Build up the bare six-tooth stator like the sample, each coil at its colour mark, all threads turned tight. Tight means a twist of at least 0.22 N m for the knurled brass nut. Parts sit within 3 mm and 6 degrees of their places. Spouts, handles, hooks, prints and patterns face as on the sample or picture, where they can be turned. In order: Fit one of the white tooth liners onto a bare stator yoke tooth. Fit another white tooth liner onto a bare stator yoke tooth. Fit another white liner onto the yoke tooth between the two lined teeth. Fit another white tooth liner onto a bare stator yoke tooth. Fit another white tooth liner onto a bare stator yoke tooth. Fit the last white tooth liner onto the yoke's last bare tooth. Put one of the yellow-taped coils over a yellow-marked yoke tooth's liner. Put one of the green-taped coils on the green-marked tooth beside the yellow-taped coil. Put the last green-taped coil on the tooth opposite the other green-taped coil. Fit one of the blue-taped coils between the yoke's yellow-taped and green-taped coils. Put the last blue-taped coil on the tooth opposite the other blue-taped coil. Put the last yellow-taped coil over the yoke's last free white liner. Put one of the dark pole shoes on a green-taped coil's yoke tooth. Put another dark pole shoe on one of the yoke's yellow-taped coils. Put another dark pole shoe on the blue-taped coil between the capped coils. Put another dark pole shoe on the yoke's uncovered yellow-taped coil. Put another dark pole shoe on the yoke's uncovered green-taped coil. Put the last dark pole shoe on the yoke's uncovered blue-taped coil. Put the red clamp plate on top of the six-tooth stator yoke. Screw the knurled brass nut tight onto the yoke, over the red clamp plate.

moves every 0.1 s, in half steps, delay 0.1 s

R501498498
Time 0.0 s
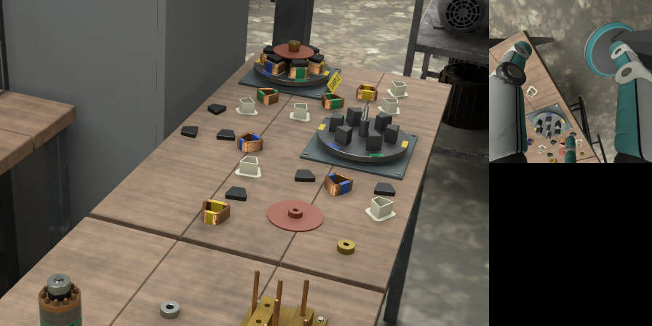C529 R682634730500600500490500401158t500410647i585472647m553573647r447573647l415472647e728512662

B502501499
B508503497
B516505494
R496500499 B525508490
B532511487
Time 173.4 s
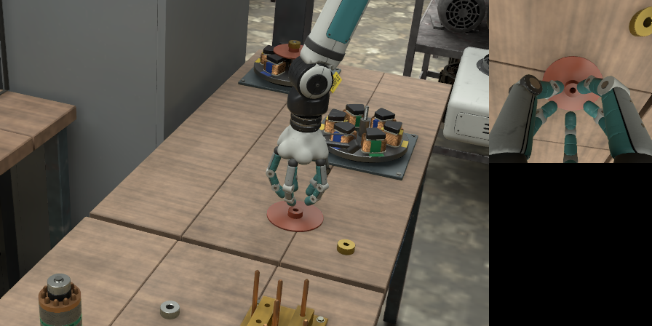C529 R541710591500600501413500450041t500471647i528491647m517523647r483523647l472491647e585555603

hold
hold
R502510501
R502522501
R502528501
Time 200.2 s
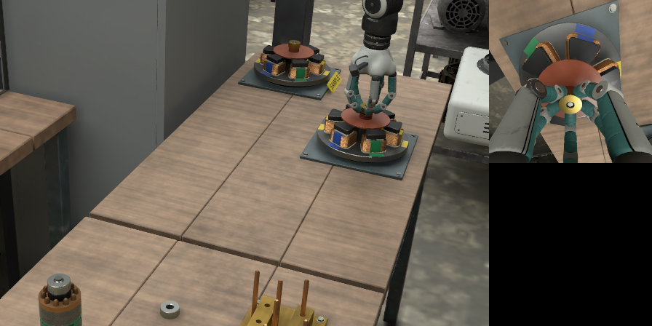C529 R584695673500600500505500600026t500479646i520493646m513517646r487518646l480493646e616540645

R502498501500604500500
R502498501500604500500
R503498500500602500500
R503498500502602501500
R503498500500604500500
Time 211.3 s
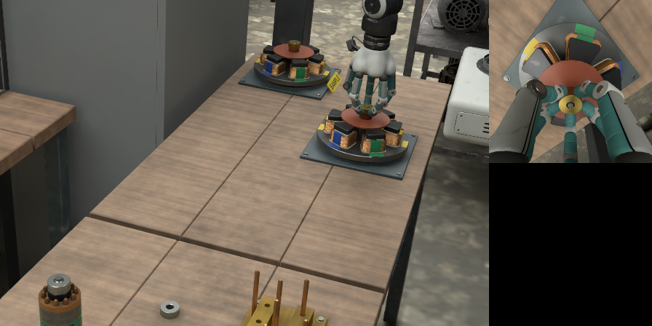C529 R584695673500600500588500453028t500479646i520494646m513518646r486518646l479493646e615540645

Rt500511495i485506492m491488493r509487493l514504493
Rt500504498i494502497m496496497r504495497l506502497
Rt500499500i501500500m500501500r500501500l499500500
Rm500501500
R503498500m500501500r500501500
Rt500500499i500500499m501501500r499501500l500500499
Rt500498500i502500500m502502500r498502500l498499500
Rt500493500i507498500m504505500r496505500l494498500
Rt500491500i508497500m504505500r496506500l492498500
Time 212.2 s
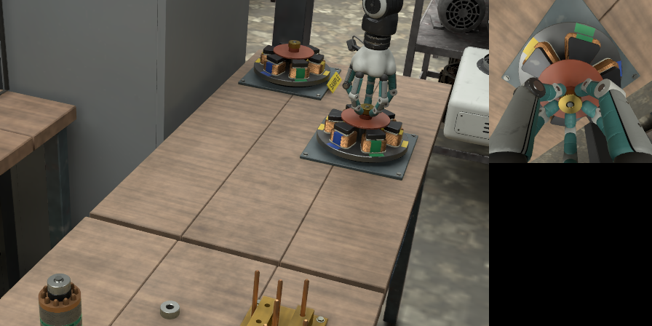C529 R584695673500600499588500453034t500475647i523493647m515521646r485521646l476492646e616540645

Rt500494500i506498500r498504500l494499500
Rt500498500r499502500l497500500
hold
R500498500500496500500
R500498500502462501500
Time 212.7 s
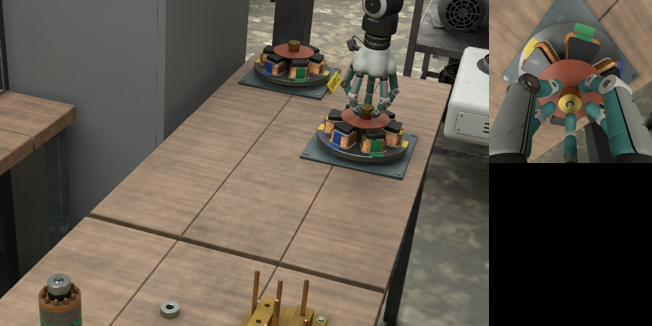C529 R584695673500600499589500454046t500468647i530490647m518525646r482525646l470490646e616540645

R503500500502420501500
R503500500500400500500
R502498501500398500500
R502498501500398500500
R503498500500396500500
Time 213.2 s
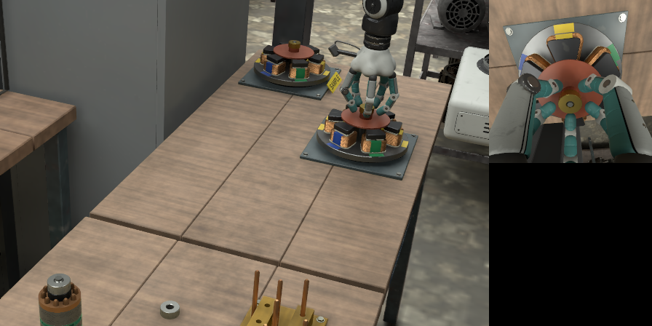C529 R584695673500600500595500530046t500469647i530490647m518525646r482526646l470490646e616540645

R501500498500396500500
R500500500500398500500
R502498501500398500500
R503498500500396500500
R503498500500396500500
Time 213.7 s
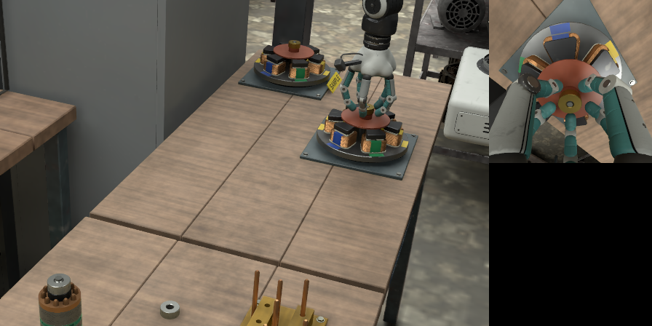C529 R584695673500600500527500596046t500469647i530490647m518525646r482526646l470490646e616540645

R502500501500396500500
R502500501500398500500
R501498498500398500500
R501498498500396500500
R502498501500396500500
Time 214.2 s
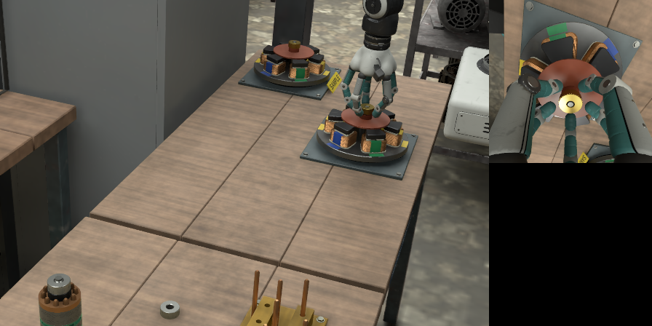C529 R584695673500600500435500576046t500469647i530490647m518525646r482526646l470490646e616540645

R502500501500398500500
R503500500500398500500
R501498498500396500500
R500498500500396500500
R502498501500396500500
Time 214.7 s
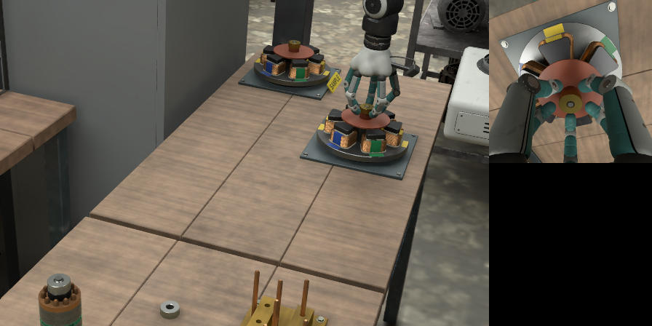C529 R584695673500600500401500488046t500469647i530490647m518525646r482526646l470490646e616540645

R503500500500398500500
R503500500500398500500
R503498500500396500500
R502498501500396500500
R501498498500398500500
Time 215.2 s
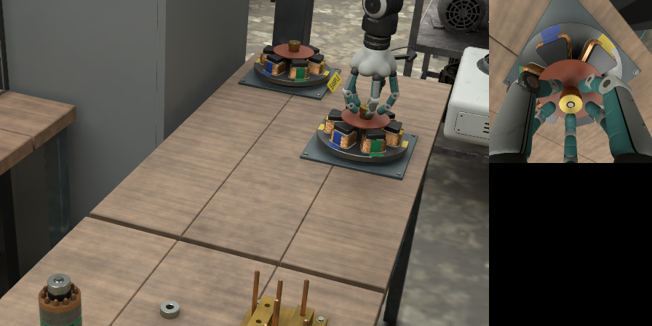C529 R584695673500600500456500410046t500469647i530490647m518525646r482526646l470490646e616540645

R501500498500398500500
R503500500502396501500
R502498501502396501500
R502498501500420500500
R502498501500462500500
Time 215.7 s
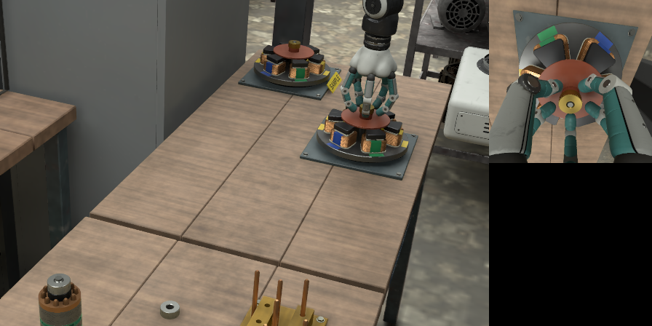C529 R584695673500600500548500412046t500469647i530490647m518525646r482526646l470490646e616540645

hold
hold
Rt500504500i496501500m498498500r502498500l503501500
R501500498t500505500i495501500m497496500r502496500l504501500
Rt500505500r502496500l504501500
Rt500505500i495502500m497496500r503496500l505501500
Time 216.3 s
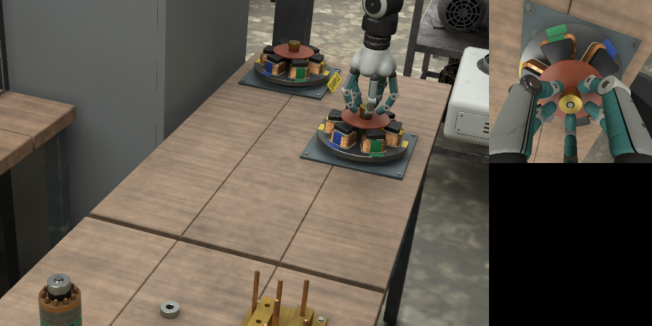C529 R584695673500600500556500417042t500472647i528491647m517524646r483524646l472491646e616540645

Rt500505500i495502500m497496500r503496500l504501500
Rt500505500i495502500m497496500r503496500l505502500
Rt500501500i495502500m497496500r503496500l505502500
Ri499500500m500500499r501500500l505502500
Rt500505497i494502496m497495497r503495497l505501497
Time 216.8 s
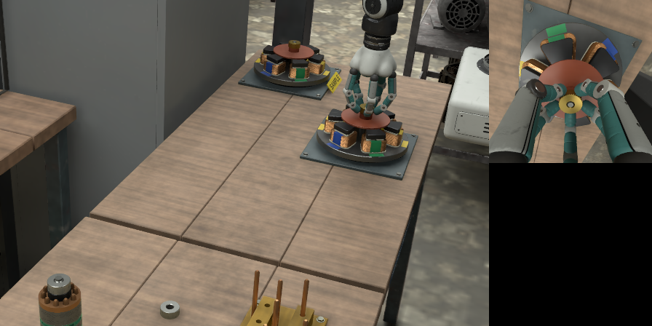C529 R584695673500600500556500417032t500476647i522493648m514519647r486519647l478493647e616540645

Rt500512495i486504492m492488493r508489493l512504493
Rt500515493i480506489m488484490r511484490l517506490
Rt500512495i484505492m491487493r509488493l514505493
R503498500500524500500t500511495
R503498500500566500500l514504493
R503498500499594502500t500512494i485506492m490487492r509487492l515504492
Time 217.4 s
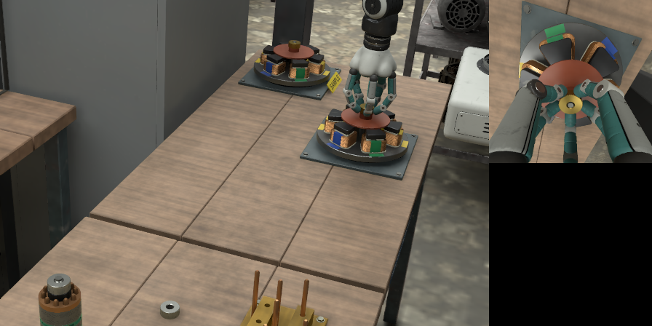C529 R584695673500600500550500413029t500478647i521493646m513518646r487519646l479493646e615540645

R503498500499602502500i483506491m489486491r510486491l516504491
R503498500500602500500t500515492i481507489m487483489r512483489l519505489
R501498498500602500500i480507488m487483488
R501498498500604500500
R502498501500604500500l519507489
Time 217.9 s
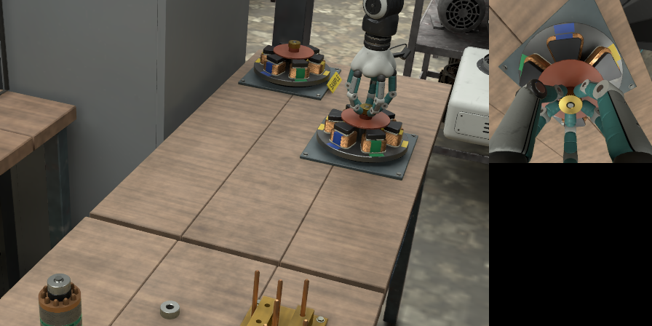C529 R584695673500600500460500409028t500478646i521493646m513518646r487518646l479493646e616540645

R500498500500604500500
R500498500500604500500
R502498501499604502500
R502498501499604502500
R500498500500602500500
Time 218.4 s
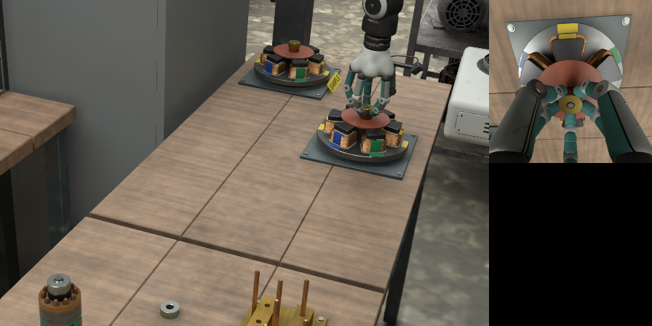C529 R584696673500600500401500484028t500479646i521493646m513518646r487518646l479493646e615540645

R500498500500602500500
R502498501500604500500
R502498501500604500500
R502498501500604500500
R502498501500604500500
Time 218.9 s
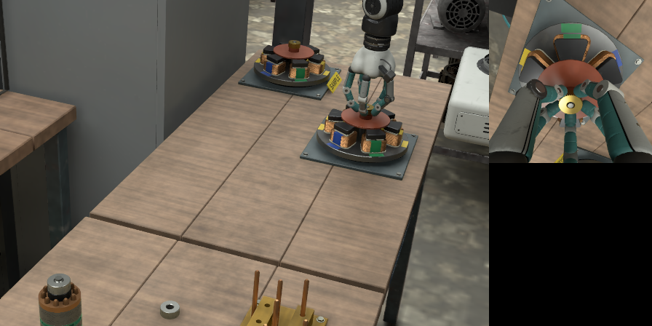C529 R584696673500600500432500573028t500479646i521493646m513518646r487518646l479493646e615540645

R502498501500604500500
R502498501500604500500i481508489l519506489
R502498501500602500500
R502498501500602500500
R503498503502604501500
